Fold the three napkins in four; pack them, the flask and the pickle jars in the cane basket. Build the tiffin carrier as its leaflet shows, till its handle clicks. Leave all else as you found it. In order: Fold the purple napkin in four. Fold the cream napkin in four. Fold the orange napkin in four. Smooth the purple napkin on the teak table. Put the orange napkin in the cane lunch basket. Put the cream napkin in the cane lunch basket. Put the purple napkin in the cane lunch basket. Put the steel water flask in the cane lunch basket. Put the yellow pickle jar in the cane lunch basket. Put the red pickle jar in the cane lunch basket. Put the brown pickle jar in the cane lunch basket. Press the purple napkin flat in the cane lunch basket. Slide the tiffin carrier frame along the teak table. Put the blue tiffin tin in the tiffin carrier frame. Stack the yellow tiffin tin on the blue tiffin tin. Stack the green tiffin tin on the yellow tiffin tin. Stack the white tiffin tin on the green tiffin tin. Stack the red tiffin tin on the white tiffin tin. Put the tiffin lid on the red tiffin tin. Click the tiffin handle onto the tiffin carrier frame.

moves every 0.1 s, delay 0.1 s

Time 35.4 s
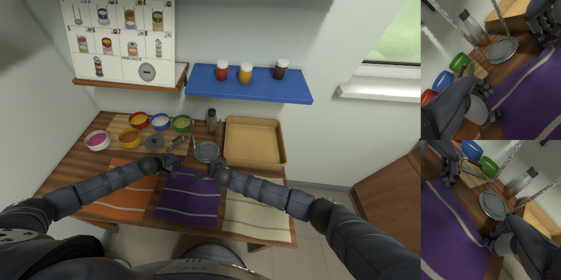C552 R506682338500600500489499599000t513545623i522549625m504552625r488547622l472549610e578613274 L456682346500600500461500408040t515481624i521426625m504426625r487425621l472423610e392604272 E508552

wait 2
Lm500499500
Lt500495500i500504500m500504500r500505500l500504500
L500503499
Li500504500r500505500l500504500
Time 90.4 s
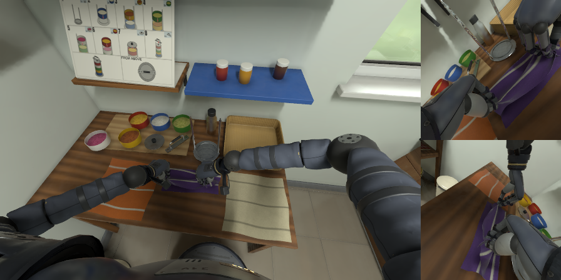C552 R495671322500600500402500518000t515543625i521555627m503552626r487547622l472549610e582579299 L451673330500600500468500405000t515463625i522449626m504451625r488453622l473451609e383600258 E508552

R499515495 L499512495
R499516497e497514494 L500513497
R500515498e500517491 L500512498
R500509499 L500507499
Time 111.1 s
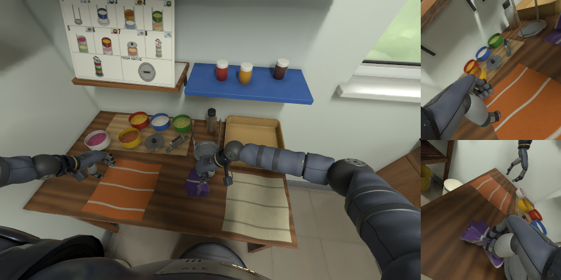C552 R496664326500600500400500508000t515536626i522551626m503551626r488547622l472549609e587591291 L392652329500600500466500406042t515482624i521425625m504424626r488424622l473422610e365544259 E508552

hold
hold
hold
R496500501500500502500
R491499502500500504500
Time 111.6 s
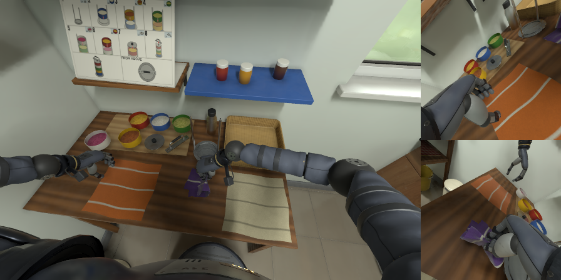C552 R496664326499600500400499508000t515536626i522551626m503551626r488547622l472549609e587591291 L392652329500600500466500406042t515482624i521425625m504424626r488424622l473422610e365544259 E508552

R488499502500500505500
R487499502501500505500
R486499502501500505500
R486499502501500505500
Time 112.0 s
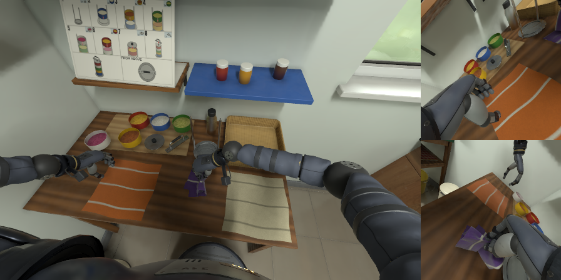C552 R490663327492600501401492508000t515536626i522552626m503551627r488547622l472549609e584594290 L392652329500600500466500406042t515482624i521425625m504424626r488424622l473422610e365544259 E508552

R487501502501500506500
R490503501500500506500
R496506501500500506500
R503510501501500507500
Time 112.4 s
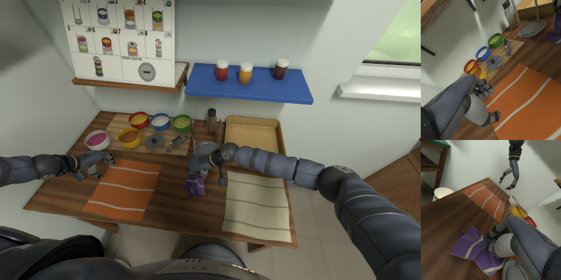C552 R485664328483599501402483508000t515536626i522552626m503551627r488547622l472549609e582598288 L392652329500600500466500406042t515482624i521425625m504424626r488424622l473422610e365544259 E508552

R507513500501500507500
R508514500500500506500
R509513500
R511512500
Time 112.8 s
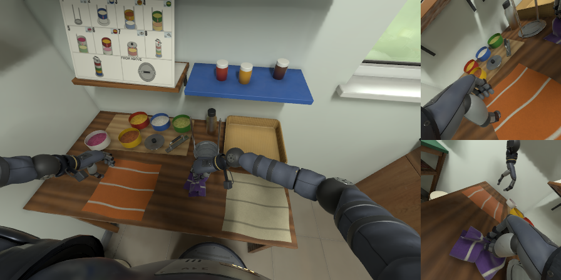C552 R488670328475597502403475508000t515536626i522552626m503551627r488547622l472549609e582604283 L392652329500600500466500406042t515482624i521425625m504424626r488424622l473422610e365544259 E508552

R511511500500500498500
R511511500500500497500e503498500
R511510499500500497500
R511510499500500497500
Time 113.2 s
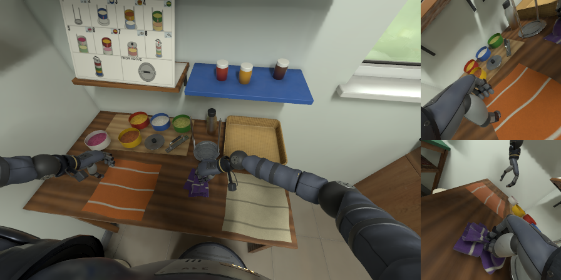C552 R493675328478598502403478508000t515536626i522552626m503551627r488547622l472549609e584604282 L392653329500600500466500406042t515482624i521425625m504424626r488424622l473422610e365544259 E508552

R509509500500500497500
R507507500500500497500
R504504500
R502501500
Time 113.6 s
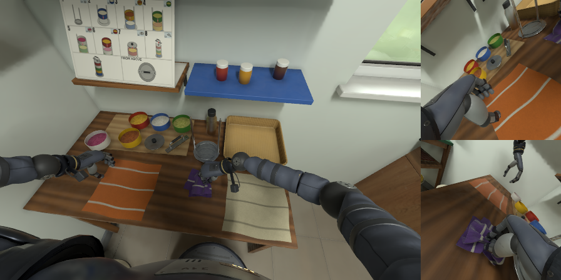C552 R496678328482598502402482508000t515536626i522552626m503551627r488547622l472549609e584604282 L392653329500600500466500406042t515482624i521425625m504424626r488424622l473422610e365544259 E508552

hold
hold
R499501500499500497500
R498503500499500493500
R498504500499500491500
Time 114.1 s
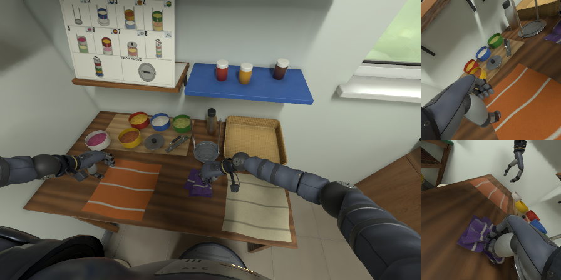C552 R496678328485599501401485508000t515536626i522552626m503551627r488547622l472549609e583603284 L392653329500600500466500406042t515482624i521425625m504424626r488424622l473422610e365544259 E508552

R498503500500500490500
R498503500499500491500
R497503500499500492500m501494497r500501500
Rt501511496i499497499m501503499r499508501l498507502
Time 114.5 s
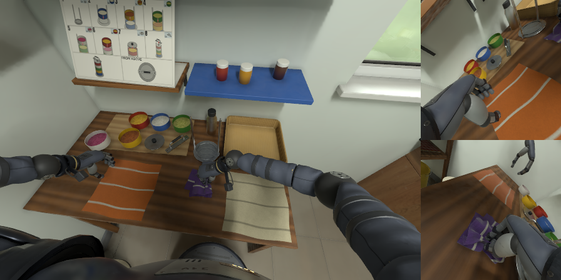C552 R496680328499600500400499508000t515536626i522551626m503551627r488547622l472549609e579599288 L392653329500600500466500406042t515482624i521425625m504424626r488424622l473422610e365544259 E508552

R499501500t500493499i499517502m501517500r499519501l498519502
Rt500480499i500526500m501529500r499528501l499527501
R499500500t500475499i499527498m501523499r500525499l502525499
R499500500t500482499i499521496m500514498r501516499
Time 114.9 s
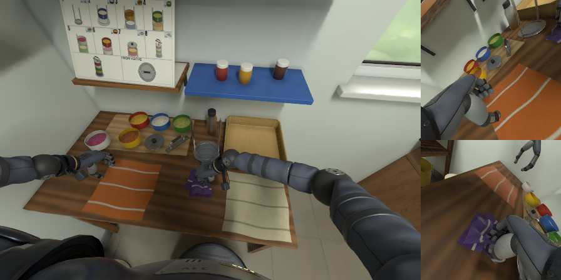C552 R495680328502600499400502508029t515526625i522569627m504571627r486569623l470570611e578599288 L392653329500600500466500406042t515482624i521425625m504424626r488424622l473422610e365544259 E508552

R499500500t500493499i499509498m500504499l502508498
R499500500t500499500i500501500l501503499
R499500500
R499500500
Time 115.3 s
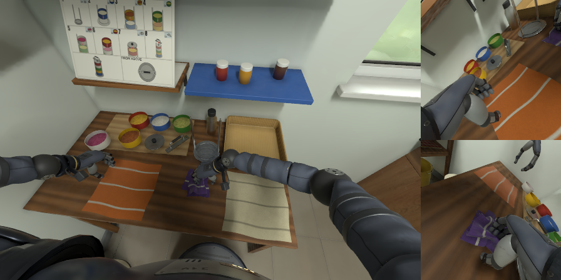C552 R495680328501600499400501508051t515514624i521581625m504579625r488580622l472582609e578599288 L392653329500600500466500406042t515482624i521425625m504424626r488424622l473422610e365544259 E508552

R499500500
R499500500
R499500500i500499500
R498500500
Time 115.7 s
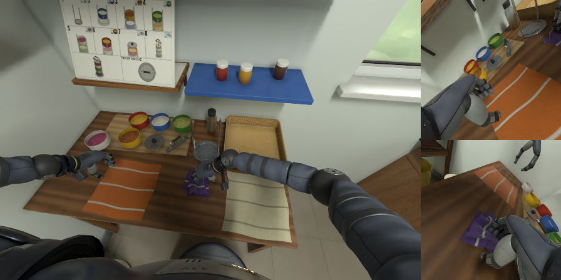C552 R494680328501600499400501508050t515514624i521580625m504579625r488580622l473582609e577599289 L392653329500600500466500406042t515482624i521425625m504424626r488424622l473422610e365544259 E508552

hold
hold
hold
hold
R500489500e505491505
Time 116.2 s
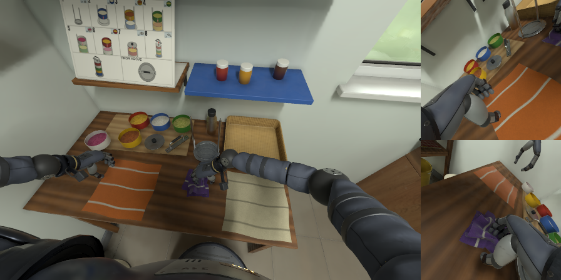C552 R494680328501600499400501508050t515514624i521579625m504579625r488580622l473582609e577599289 L392653329500600500466500406042t515482624i521425625m504424626r488424622l473422610e365544259 E508552

R501478500
R503474500500502500500
R507476498500504500500
R514480496500508500500
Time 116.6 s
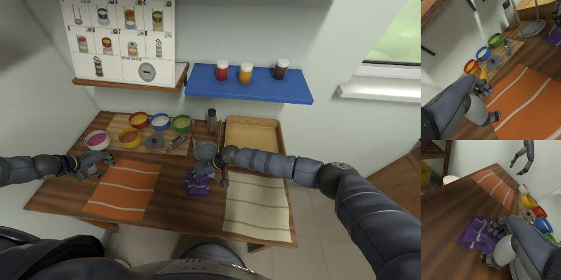C552 R495670328501600500401501511050t515514624i521579625m504579625r488580622l473582609e583594291 L392653329500600500466500406042t515482624i521425625m504424626r488424622l473422610e365544259 E508552

R520484495500512500500
R522486494500514500500
R523485494500514500500
R523485494500514500500
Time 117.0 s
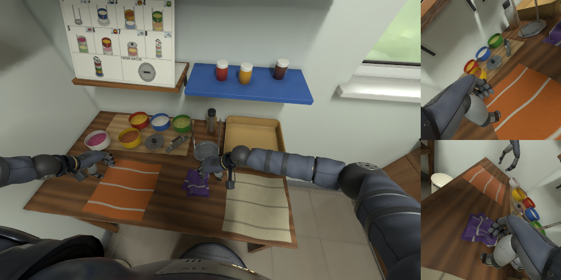C552 R504664325501600500405501530050t515514624i521579625m504579625r488580622l473582609e595590287 L392653329500600500466500406042t515482624i521425625m504424626r488424622l473422610e365544259 E508552

R523486494500514500500
R522486494500514501500
R522486495500514500500e522497484
R520487495500513500500e519497485
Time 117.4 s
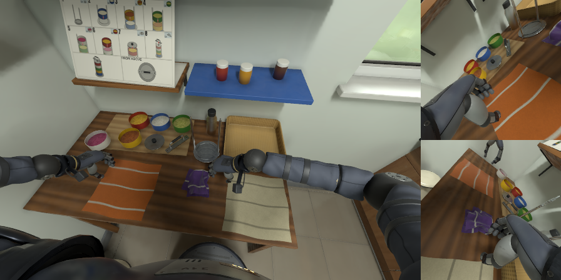C552 R514657323501600500413501550050t515514624i521579625m504579625r488580622l473582609e606590279 L392653329500600500466500406042t515482624i521425625m504424626r488424622l473422610e365544259 E508552

R518488495500512500500
R517490496500510500500
R514492497500508500500
R508495498500505500500
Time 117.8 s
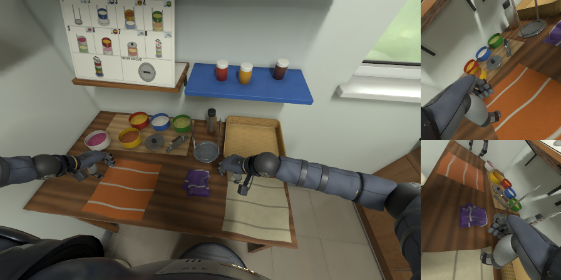C552 R521653321500600500422500563050t515514624i521579625m504579625r488580622l473582609e612589273 L392653329500600500466500406042t515482624i521425625m504424626r488424622l473422610e365544259 E508552

hold
R501500500
hold
R499501500
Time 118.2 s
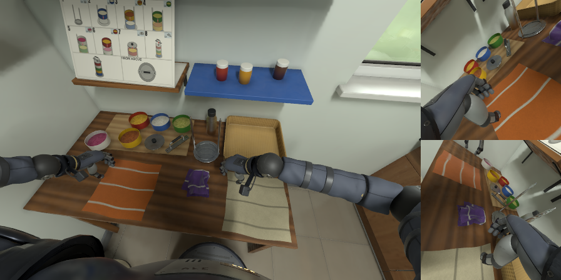C552 R522652321500600500423500564050t515514624i521579625m504579625r488580622l473582609e613589272 L392653329500600500466500406042t515482624i521425625m504424626r488424622l473422610e365544259 E508552

R492504501500496500500
R485507503500492500500t500501500r500499500l500499500
R480510505500489500500t500506500i500498501m500498500
R477511505500488500500t500502500l500498500
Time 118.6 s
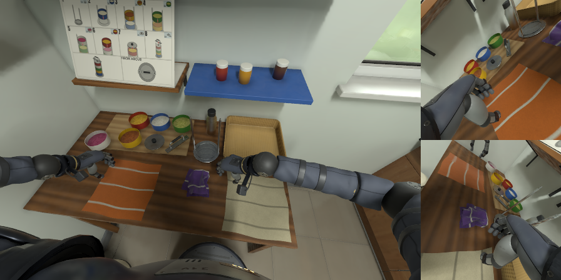C552 R517655322500600500417500556048t515516624i521579625m504579625r488579622l473581609e608590277 L392653329500600500466500406042t515482624i521425625m504424626r488424622l473422610e365544259 E508552

R475512504500487500500t500504500i500498500
R474513504500486500500t499500500r500498500
R473514505500485500500t500499500m500499500l500499500
R472514506500485500500t500499500l500499500
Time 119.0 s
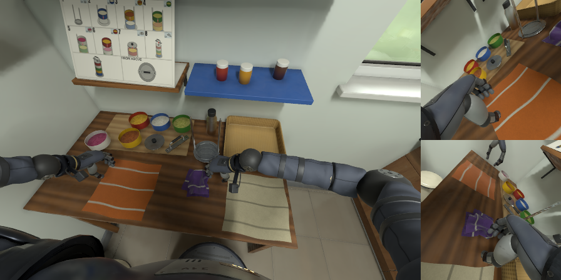C552 R505661324501600500407501537044t515518624i521577625m504577625r488578622l473580609e597590285 L392653329500600500466500406042t515482624i521425625m504424626r488424622l473422610e365544259 E508552

R472514506500485500500i500499500m500499500l500499500
R472514506500485500500i500500501r500499500l500498500
R473514505500486500500t500505500i500498500m500499500
R476515504500487500500t500501500i500499500l500499500
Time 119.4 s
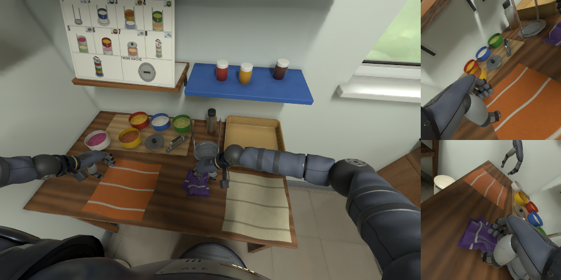C552 R493667327501600500401501516043t515518624i521576626m504576625r488577622l472578609e583592292 L392653329500600500466500406042t515482624i521425625m504424626r488424622l473422610e365544259 E508552

R486519502500492500500m500499500e477507503
R496523501
R501524500
R501520500
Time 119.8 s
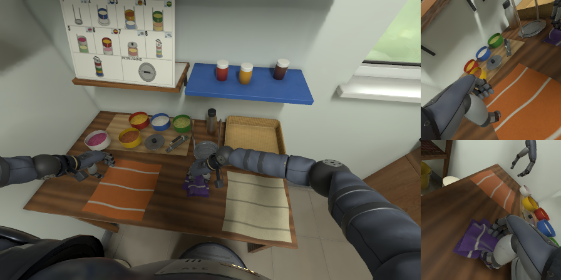C552 R489677327501600499400501508042t515519624i521575625m504575625r488576622l472578609e575596292 L392653329500600500466500406042t515482624i521425625m504424626r488424622l473422610e365544259 E508552

R501511500
R500504500
hold
hold
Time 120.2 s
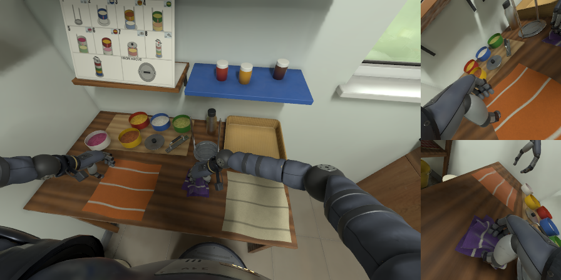C552 R489680328501600500400501509042t515518624i521575625m504575625r488576622l472578609e574598291 L392653329500600500466500406042t515482624i521425625m504424626r488424622l473422610e365544259 E508552

hold
hold
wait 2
R500501500
hold
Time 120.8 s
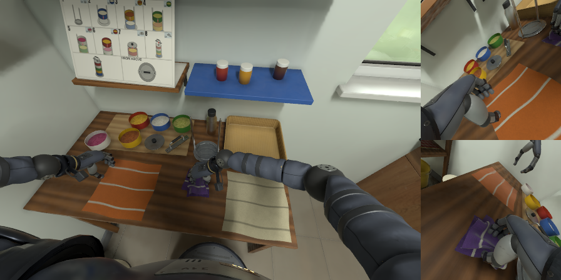C552 R490680328501600500400501509042t515518624i521575625m504575625r488576622l472578609e574598291 L392653329500600500466500406042t515482624i521425625m504424626r488424622l473422610e365544259 E508552

R500501499
hold
hold
R500501500
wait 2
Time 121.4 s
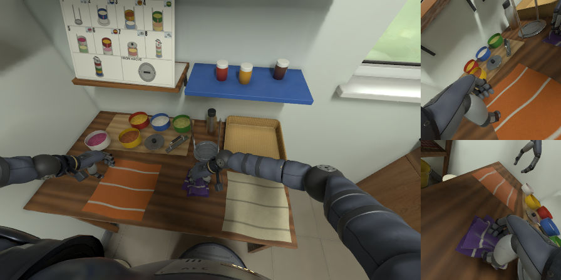C552 R489680327501600500400501509042t515518624i521575625m504575625r488576622l472578609e574598290 L392653329500600500466500406042t515482624i521425625m504424626r488424622l473422610e365544259 E508552

hold
R501501500t500497500i500503500m500503500r500502499l500503500
hold
R500501500m500502500r500502500
R500502500
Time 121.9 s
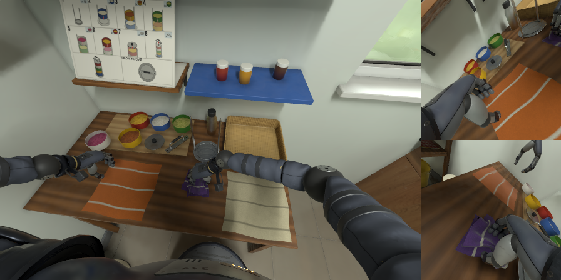C552 R489681327501600500400501509047t515516624i521578625m504578625r488578621l472580609e574598290 L392653329500600500466500406042t515482624i521425625m504424626r488424622l473422610e365544259 E508552

R500502500t500497500i500503500m500503500r500503500l500503500
R500502500
R500502500m500503500
R500502500
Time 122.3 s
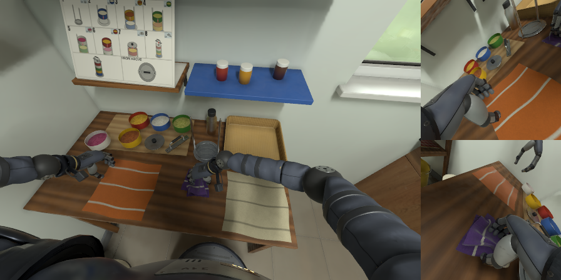C552 R489682328501600500400501509051t514514624i521580625m504579625r488581621l472583609e573599290 L392653329500600500466500406042t515482624i521425625m504424626r488424622l473422610e365544259 E508552

R500503500t500497500i500504500m500506500r500503500l500503500
Ri500505500
R501502500i500505500m500507501
Ri500504500m500505501
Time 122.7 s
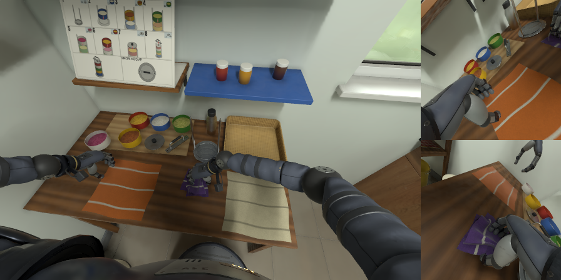C552 R489682328500600500400500509057t514511624i521583625m504583624r488584621l472586609e573599290 L392653329500600500466500406042t515482624i521425625m504424626r488424622l473422610e365544259 E508552

Rt501496500i500506500m500507501r500503500l501502500
Rm500507501
R500503499i500505500l500502500
Rt500499500
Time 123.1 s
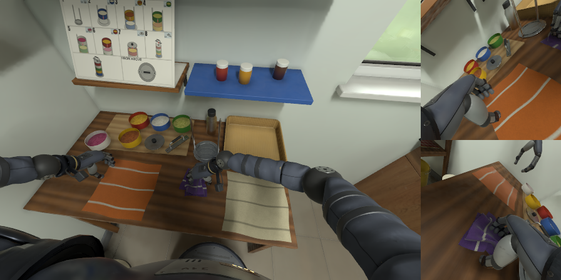C552 R489682328500600500400500509066t515507624i521589625m504587625r487586621l473589609e573599290 L392653329500600500466500406042t515482624i521425625m504424626r488424622l473422610e365544259 E508552

R500502499t500497500i500504500m500507501r500503500l500502500
Rl500502499
Rt500495500i500504500m500510501r500505500l500504499
R501503500i500501500
Ri500499500
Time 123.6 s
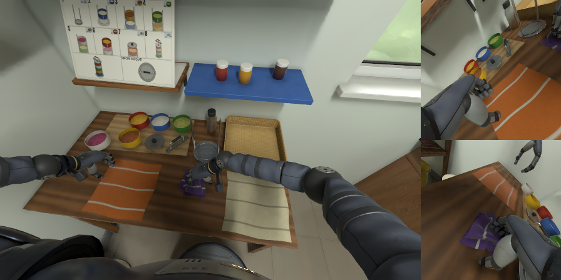C552 R489682328500600500400500509074t515504624i521593625m504593625r487590621l473590609e573599290 L392653329500600500466500406042t515482624i521425625m504424626r488424622l473422610e365544259 E508552

hold
Rt500497500i500501500m500506500r500503500l500504498
R500502499i500502500
Rt500495500i500505500m500508500r500505500l500506498
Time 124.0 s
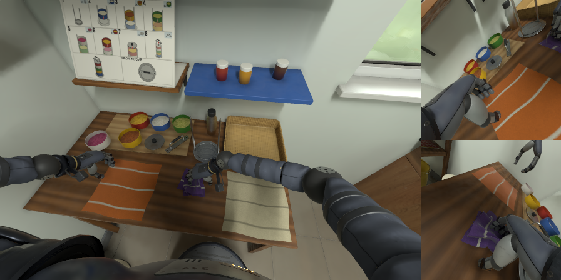C552 R489682328500600500400500509080t515500624i521593625m504597625r487594621l473592608e574599290 L392653329500600500466500406042t515482624i521425625m504424626r488424622l473422610e365544259 E508552

R500503500
Rm500505500l499505498
R500502499m500503500r500501500
Rt500497500i500504500m500504500r500503500l500503499
Rl500502499
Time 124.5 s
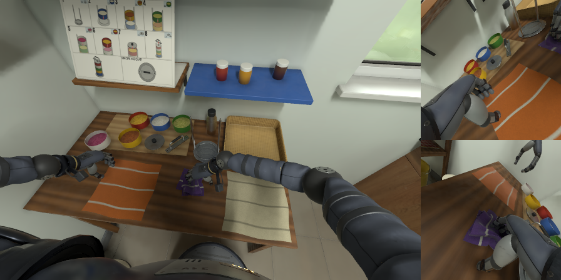C552 R489682328500600500400500509088t515497624i521597625m504602625r487597621l472598606e573599290 L392653329500600500466500406042t515482624i521425625m504424626r488424622l473422610e365544259 E508552

Rt500495500i500506500m500505500r500505500l500504498
Ri500505499
hold
Rm500501500
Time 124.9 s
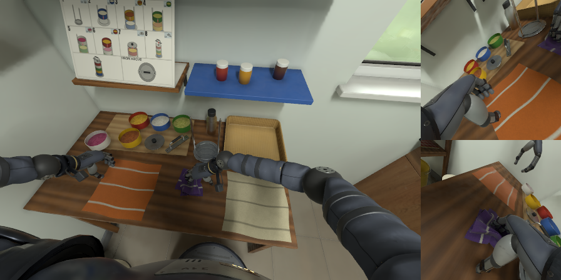C552 R489682328500600500400500509096t515491624i521605624m504606625r487602622l472602604e573599290 L392653329500600500466500406042t515482624i521425625m504424626r488424622l473422610e365544259 E508552

R500503500i500498501m500499500
Ri500497501
R501502499m500498501
R501502500m500498501
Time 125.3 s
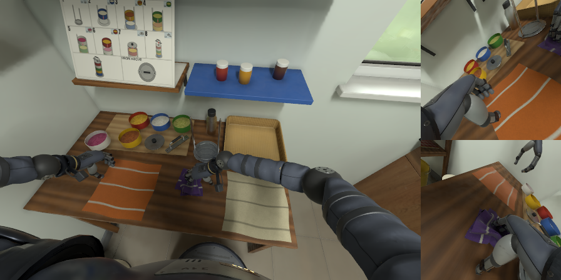C552 R489682328500600500400500509096t515491624i521603625m504605625r487602622l472602604e573599290 L392653329500600500466500406042t515482624i521425625m504424626r488424622l473422610e365544259 E508552

R501502500i500499500m500497501
hold
Rm500497501
hold
Rm500497500
R502498500i501503499 L505500499
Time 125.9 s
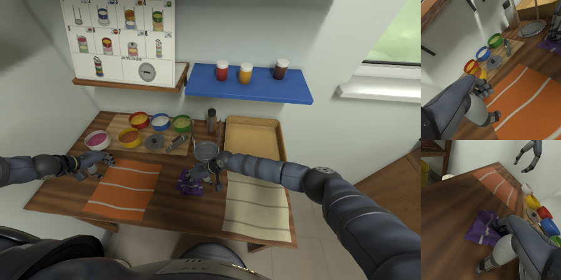C552 R489682328500600500400500509095t515491624i521599626m504604625r487602622l472602604e573599290 L392653329500600500466500406042t515482624i521425625m504424626r488424622l473422610e365544259 E508552

R502489500m501497500 L513500497
R501481500i501505498 L520501497i500499500
R500476500i500504499m500501500 L524501496
R501477499t500501500m499501500l500499500 L526501495t500501500
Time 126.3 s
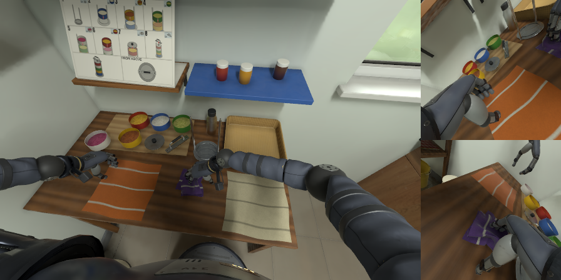C552 R490676327501600500400501509094t515491624i521599626m505601625r487602622l472602604e577596291 L399653328500600500466500406042t515482624i521425625m504424626r488424622l473422610e365547257 E508552

R505479498500502500500i500502499 L527501495
R511485495500505500500t500502501i500501500m500499500r500498500l500498501 L528501495m500499500r500499500l500499500
R518492492500509500500t500507501i500499500m500497500 L529501494
R523497490500510500500t500504500i500497500r500497500l500497502e526494493 L531501494i500499500
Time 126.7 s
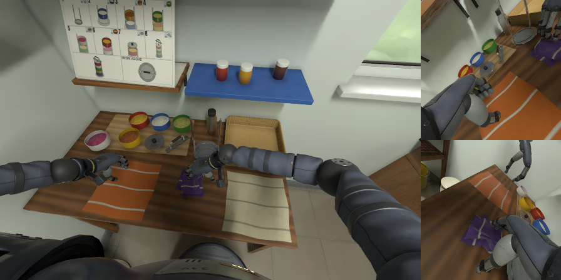C552 R493668326501600500401501514094t515492624i521602625m504601625r487602622l472601604e585592291 L411653326500600500466500406043t515482624i521424625m504424626r488424622l473422610e365552257 E508552

R525498489500511500500t500502500i500498500m500499500r500497500 L532501494
R525497489500512500500t500505501i500497501m500499500r500496500l500497502 L532502494t500501500r500499500
R525497488500512500500t500501500i500496500m500495500r500496500 L533502494
R526497488500512500500t500505500r500495500l500497502 L535501493m500499500l500499499
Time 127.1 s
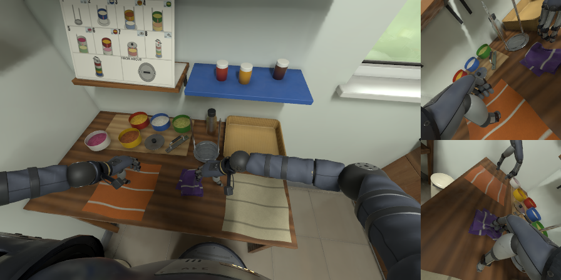C552 R503667321501600500405501531086t515498625i521599626m504599625r487598621l472597606e597592285 L424654323500600500466500406044t515483624i521423625m504424626r487423622l473421610e366562258 E508552

R527498488500512500500i500498499m500495500r500496500 L536501493
R527498488500513500500t500504498i500498499m500495500r500495500l500497501 L536502492l500499500
R528497487500513499500t500501499i500496500m500495500r500496500l500497501 L535504490
R528497487500513500500t500503500i500495500m500495500r500495500l500497501 L535505489500499500500e512532505
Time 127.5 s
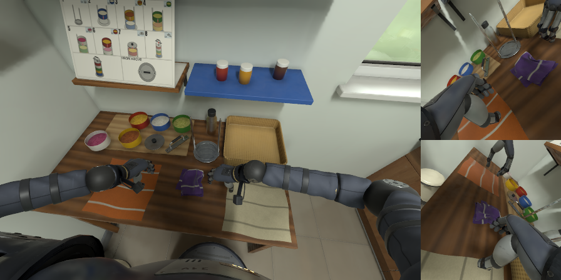C552 R515666316501600500413501548075t515503625i521594625m504592625r487592621l473592608e608594273 L440655320500600500466500406045t515483624i521423625m504423626r487422622l472420609e369575258 E508552

R528497487500513500500t500504500i500494500m500496500 L535505487
R529497487500513500500t500505500i500495500m500495500r500495500l500498500 L536506487
R529498488500513500500i500495500m500496500 L536506486
R529498487500514500500t500504500i500495500m500495500r500495500l499499499 L536506486500499500500
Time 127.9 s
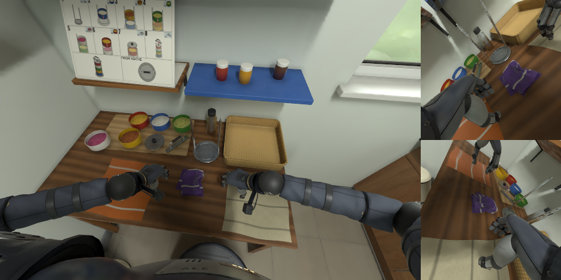C552 R528664310501600500424500565065t515507624i521587625m504587625r487587621l473586610e617594260 L455657315500600500467500406045t515483624i521423625m504423626r487422622l472420610e376590260 E508552

R529497487500514499500t500505500i500495500m500496500r500496500l499501499 L536506486
R529497487500513499500i500495500m500495500r500495500l499502499e517492475 L536506487499499500500
R529497487500513500500t500504500i500495500m500496500r500496500l499507498 L535506487
R528499487500513500500t500504500i500495500m500495500r500496500l499508498 L535505487500499500500
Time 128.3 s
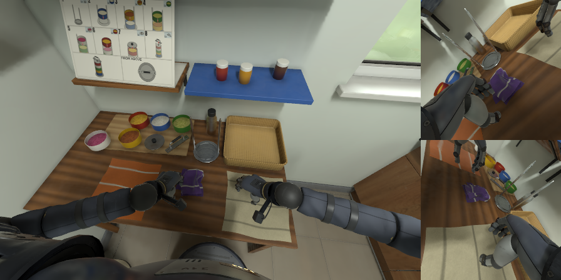C552 R541663305501600500439501579055t515512624i521581625m504581625r488581621l473582611e625591248 L471660309500600499469499405045t515483624i521423625m504423626r487422622l472420610e388605260 E508552

R527500486500513500500t499500500i500499500m500499500 L535505486
R525503484500513500500t500505500i500498500m500499500 L534506487500499500500e531524499
R524506483500513500500t500502500i500499500m500499500l500499500 L533506487e531521500
R522508482499513500500t500504500i500497500l500490500 L533505488
